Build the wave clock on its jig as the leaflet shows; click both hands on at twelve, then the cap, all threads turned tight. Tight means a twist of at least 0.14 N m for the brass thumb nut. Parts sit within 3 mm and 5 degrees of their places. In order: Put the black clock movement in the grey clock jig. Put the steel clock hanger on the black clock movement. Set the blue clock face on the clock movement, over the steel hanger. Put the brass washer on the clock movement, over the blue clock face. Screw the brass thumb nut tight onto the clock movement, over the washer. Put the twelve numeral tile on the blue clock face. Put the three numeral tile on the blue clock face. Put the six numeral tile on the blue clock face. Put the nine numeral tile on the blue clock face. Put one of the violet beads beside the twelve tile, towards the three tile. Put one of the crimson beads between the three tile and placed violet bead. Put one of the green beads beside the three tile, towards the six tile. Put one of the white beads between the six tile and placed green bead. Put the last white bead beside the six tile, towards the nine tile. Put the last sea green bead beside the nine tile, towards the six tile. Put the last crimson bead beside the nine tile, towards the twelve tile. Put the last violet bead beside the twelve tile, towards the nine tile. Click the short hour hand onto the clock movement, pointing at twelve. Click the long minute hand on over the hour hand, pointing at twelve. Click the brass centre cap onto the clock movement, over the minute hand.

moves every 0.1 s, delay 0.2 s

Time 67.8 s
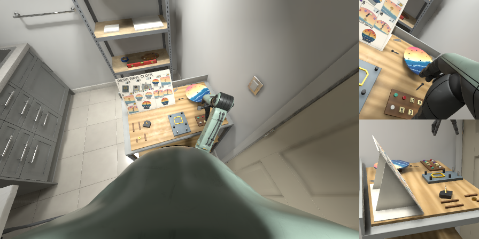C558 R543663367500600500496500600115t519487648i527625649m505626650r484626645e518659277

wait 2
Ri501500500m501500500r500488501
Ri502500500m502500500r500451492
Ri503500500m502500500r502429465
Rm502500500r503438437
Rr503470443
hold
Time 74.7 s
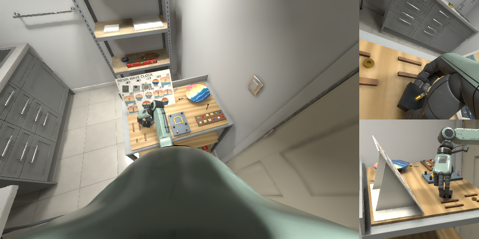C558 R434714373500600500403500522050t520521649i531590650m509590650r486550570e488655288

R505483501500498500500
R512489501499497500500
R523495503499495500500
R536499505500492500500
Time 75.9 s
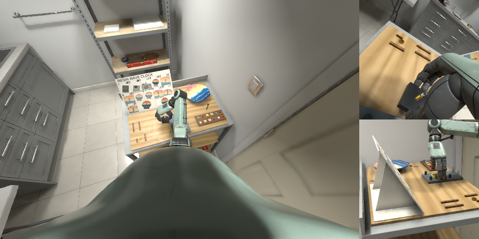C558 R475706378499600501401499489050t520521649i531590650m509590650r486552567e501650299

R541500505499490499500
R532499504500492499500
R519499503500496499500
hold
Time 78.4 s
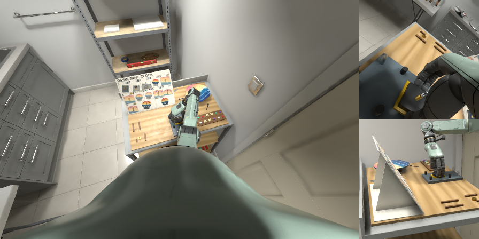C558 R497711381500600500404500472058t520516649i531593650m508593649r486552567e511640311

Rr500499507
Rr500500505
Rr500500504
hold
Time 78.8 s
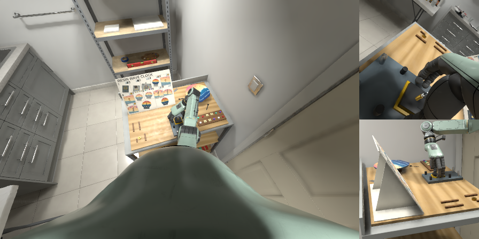C558 R497711381500600500404500472072t520510649i531601650m508602649r486548577e511640311

hold
hold
R500498500
R500491500
R500484499
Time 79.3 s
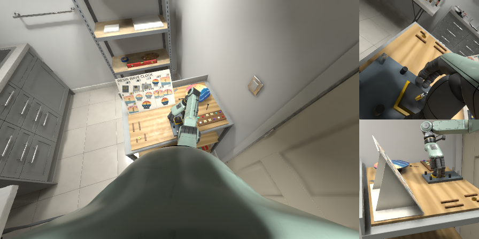C558 R497711381500600500404500472072t520510649i531602650m508602649r486548579e511640311

R500478499
R500477499
R500486500
hold
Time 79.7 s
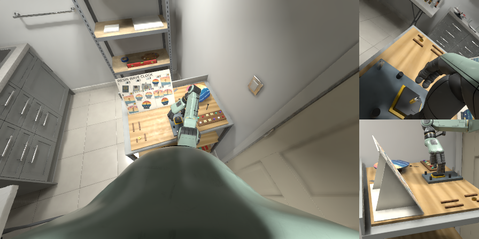C558 R497703381500600500404500472072t520510649i531602650m508602649r486548579e511641310

hold
hold
hold
R499499500
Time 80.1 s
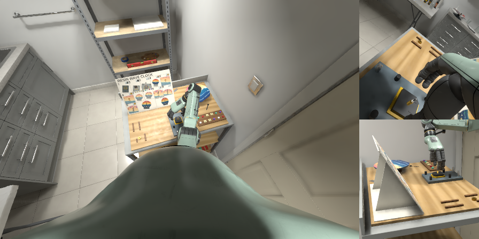C558 R497701381500600500404500472072t520510649i531602650m508602649r486548579e511641309

R498499500 B500500498
R498500500 B500500497
B500500496
R497500500 B500500495
R496500500500499500500 B500500494
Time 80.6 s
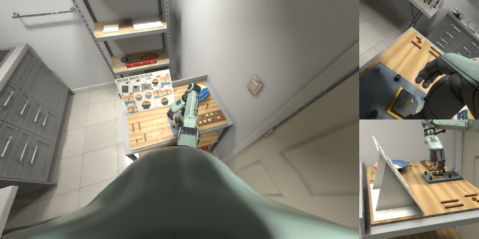C558 R497701381500600500404500472072t520510649i531602650m508602649r486548579e511641310

R495500500 B500500493
R494500500500499500500 B500500492
R492500499500498500500 B500500491
R491500499 B500500490
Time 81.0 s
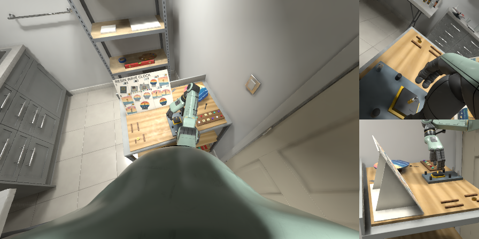C558 R495701381500600500404500471072t520510649i531602650m508602649r486548579e510641310

R491500499500499500500 B500500489
R490500499500498500500 B500500488
R488500499500497500500 B500500488
R487500499 B500500487
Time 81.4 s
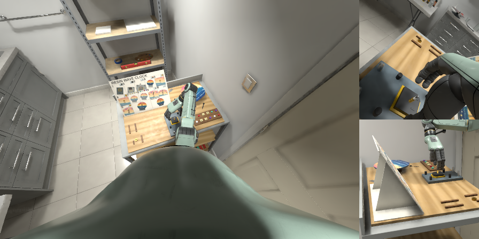C558 R491701380500600500405500469072t520510649i531602650m508602649r486548579e508642310

R486499499500498500500 B500500486
R486500499500497501500 B500500485
R485500499500497501500 B500500484
R484500498500497500500 B500500483
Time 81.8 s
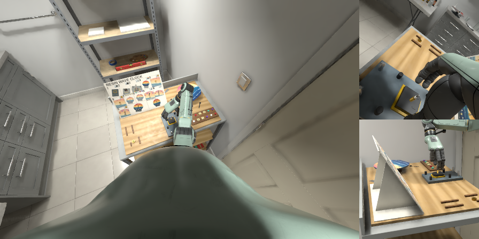C558 R486701380501600500406500465072t520510649i531602650m508602649r486548579e505642310

R483500497500497500500 B500500482
R482500497500497500500 B500500482
R481499497500496500500 B500500481
R480499497500496500500 B500500481
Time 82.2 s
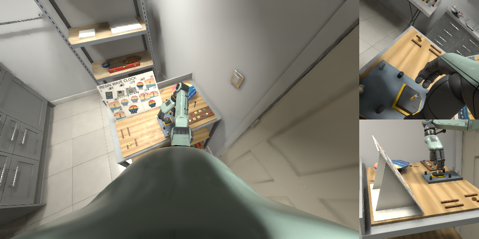C558 R478701379500600500408500461072t520510649i531602650m508602649r486548579e502642310

R480500496500496500500 B500500480
R479500495500496500500 B500500480
R479500495500496501500 B500500479
R479500495500496501500 B500500478
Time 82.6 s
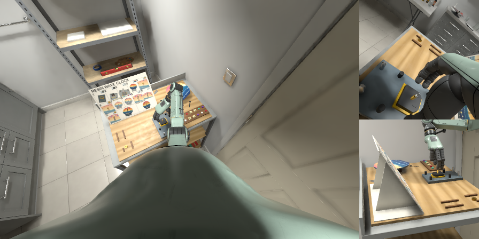C558 R470701378500600500411500455072t520510649i531602650m508602649r486548579e498642310

R478500494500496500500 B500500477
R477500494500496500500 B500500477
R476500493500496500500 B500500477
R476500493500496500500 B500500477
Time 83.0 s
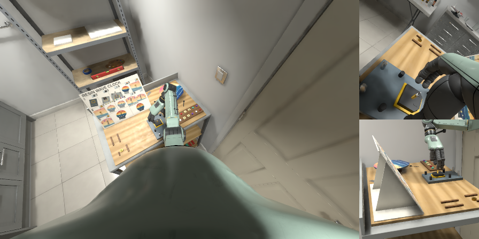C558 R460701375500600500414500449072t520510649i531602650m508602649r486548579e493642310

R476500492500495500500 B500500477
R476500491500495501500 B500500476
R476500491500496501500 B500500476
R476500490500496500500 B500500476
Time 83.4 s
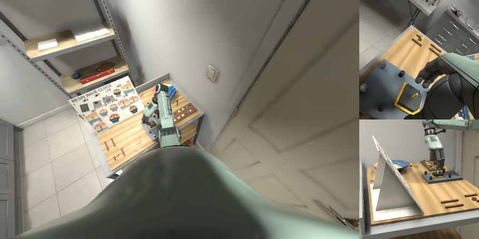C558 R449701372501600500418501443072t520510649i531602650m508602649r486548579e487641309

R476499489500495500500 B500500476
R476500489500495500500 B500500475
R476500489500495501500 B500500475
R476500489500495501500 B500500476
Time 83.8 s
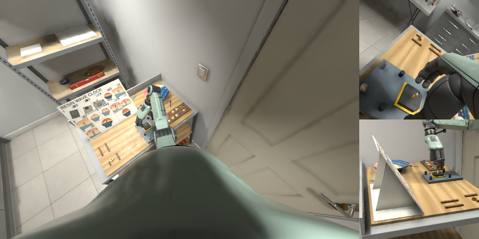C558 R438701368500600500422501438072t520510649i531602650m508602649r486548579e482641308

R476500488500495500500 B500500476
R477500487500495500500 B500500476
R477500487500495500500 B500500476
R477500486500495500500 B500500476
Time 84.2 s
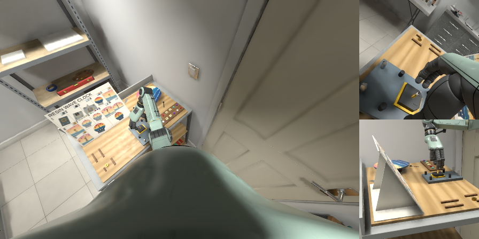C558 R427701363500600501427501432072t520510649i531602650m508602649r486548579e476641307

R478500486499496500500 B500500476
R479500486499496501500 B500500476
R478499486500495501500 B500500477
R479500485500495500500 B500500477
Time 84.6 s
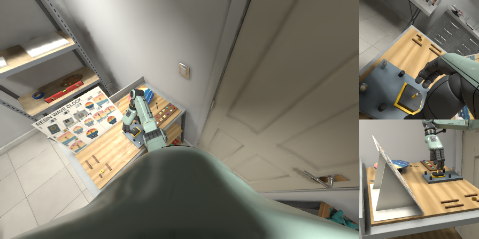C558 R417701357501600500432501427072t520510649i531602650m508602649r486548579e471640305

R479500485500495500500 B500500478
R480500485500495500500 B500500478
R481499485500496500500 B500500479
R481499485500496501500 B500500479
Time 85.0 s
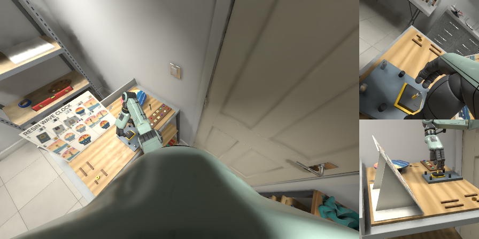C558 R407701350500600500438500422072t520510649i531602650m508602649r486548579e465640303

R482500485500496501500 B500500480
R483500485500496500500 B500500480
R483500485500496500500 B500500481
R484500486500496500500 B500500482
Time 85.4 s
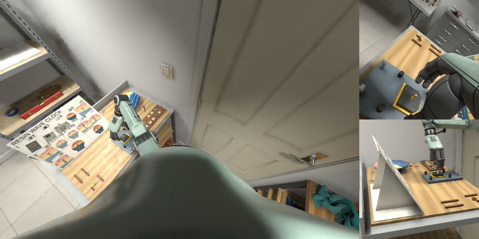C558 R399701343500600500443500418072t520510649i531602650m508602649r486548579e461639301

R485500486500496500500 B500500482
R486500486499496500500 B500500483
R487500486499497501500 B500500484
R487500486500497501500 B500500485
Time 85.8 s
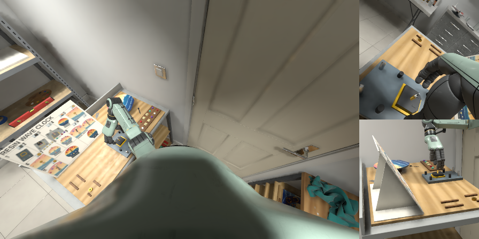C558 R392701337500600501449501414072t520510649i531602650m508602649r486548579e456638298

R488500487500497500500 B500500485
R489499488500497500500 B500500486
R489499488500497500500 B500500487
R490500489500497500500 B500500488
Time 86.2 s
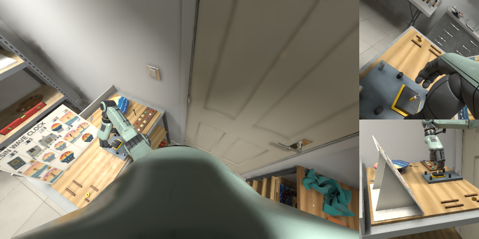C558 R386701331500600500453500412072t520510649i531602650m508602649r486548579e453638296

R491500489500497500500 B500500489
R492500490500498500500 B500500490
R492500490500498500500 B500500491
R493500491500498500500 B500500492
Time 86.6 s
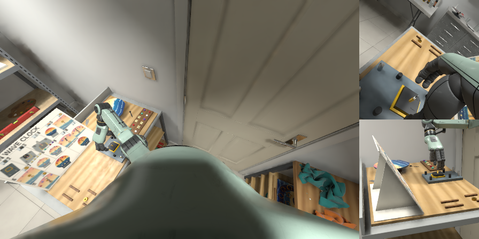C558 R381701325500600500457500410072t520510649i531602650m508602649r486548579e450637294

R494500492500498500500 B500500493
R495500493 B500500493
R495499494500499501500 B500500495
R496500495500498501500 B500500496
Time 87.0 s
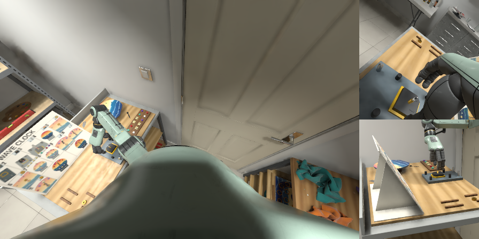C558 R378701322500600500460501408072t520510649i531602650m508602649r486548579e448637293

R497500495 B500500497
R497500496
R498500497 B500500499
R501500500
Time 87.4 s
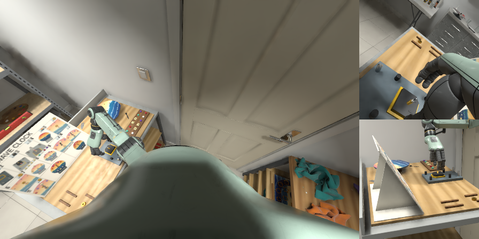C558 R376701319500600501462500407072t520510649i531602650m508602649r486548579e447637292

R502500500 B501500500
R501500497 B503500500
R500500495 B505500500
R500500495 B506500500
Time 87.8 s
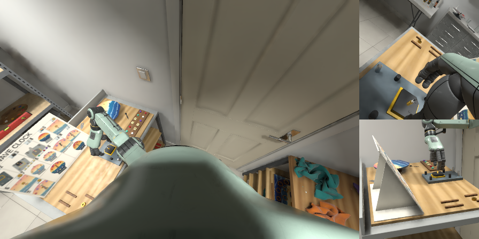C558 R376701319500600501462500407072t520510649i531602650m508602649r486548579e447637291

R500500493 B507500500
R500500491 B509500501
R501500490 B510500501
R501499489 B511500500
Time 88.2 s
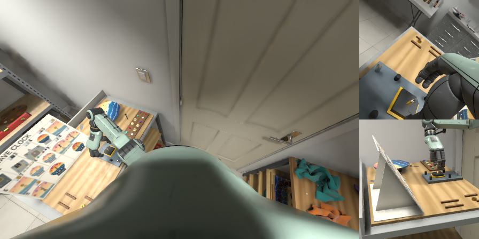C558 R376701316499600501462500408072t520510649i531602650m508602649r486548579e448639289

R501500488 B512500500
R501500487 B513500500
R500500487 B513500500
R500500486 B514500500
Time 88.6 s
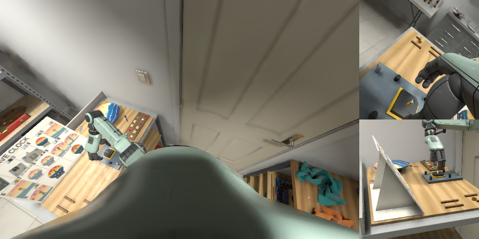C558 R376701311500600501462500407072t520510649i531602650m508602649r486548579e449642286

R501500485 B515500500
R501500485 B516500500
R501501484 B516500500
R501500484 B516500500
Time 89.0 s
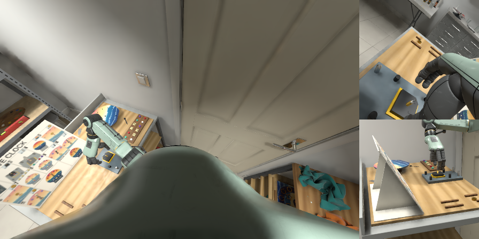C558 R376701305499600501462500408072t520510649i531602650m508602649r486548579e451645282

R501500484 B516500500
R501500483 B516500500
R501500484 B516500500
R501500485 B516500500
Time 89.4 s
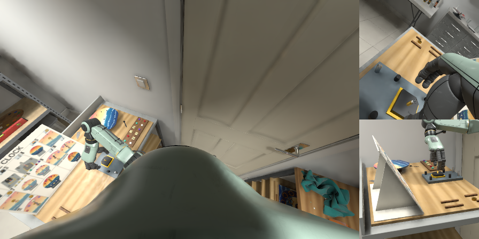C558 R376701297500600501462500408072t520510649i531602650m508602649r486548579e453649277

R500500485 B515500500
R501500485 B515500500
R501500486 B514500500
R501500487 B513500500
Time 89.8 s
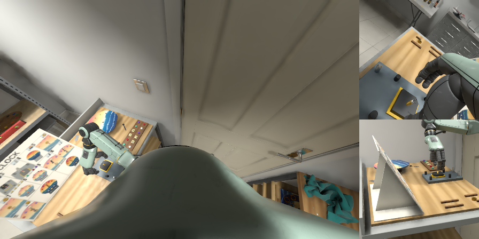C558 R377701290500600501462500407072t520510649i531602650m508602649r486548579e455651273

R501500487 B512500500
R500499489 B511500500
R500500490 B510500500
R500500491 B509500500
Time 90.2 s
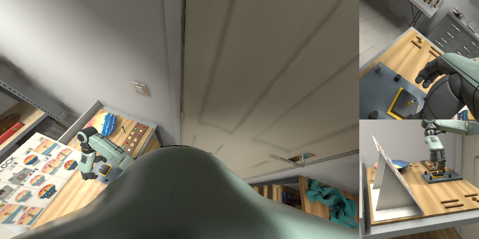C558 R377701285500600501462500407072t520510649i531602650m508602649r486548579e457653270

R501500492 B508500500
R501500494 B506500500
R500500495 B505500500
R500499496 B504500500
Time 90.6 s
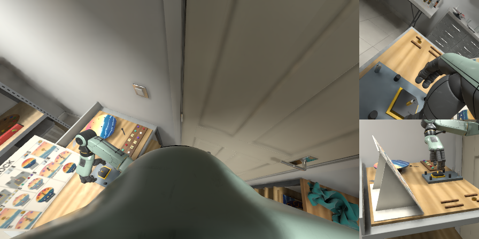C558 R377701280500600501462500407072t520510649i531602650m508602649r486548579e458654268

hold
hold
R501500501 B500500501
B500500502
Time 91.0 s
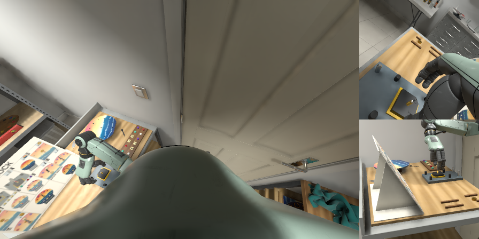C558 R377701279500600501462500407072t520510649i531602650m508602649r486548579e459655267

R500500501 B500500503
R500500502 B500500504
R501500502500501500500 B501500505
R502500503 B501500505
